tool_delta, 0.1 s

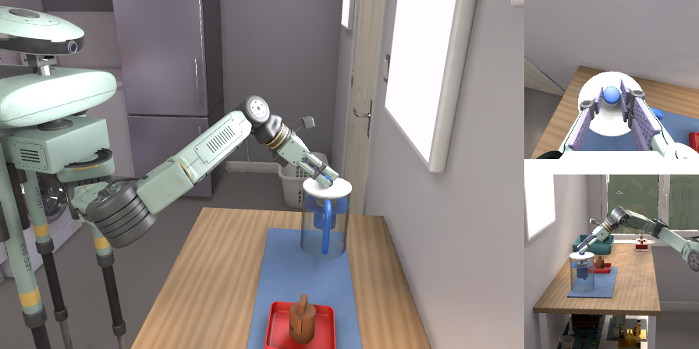R 156 393 939, 75 65 11, 14 0 -99, 28. Base. Camera 615, 0 39 92, 100 0 0

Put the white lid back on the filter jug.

R498501503499498500472 B500500500
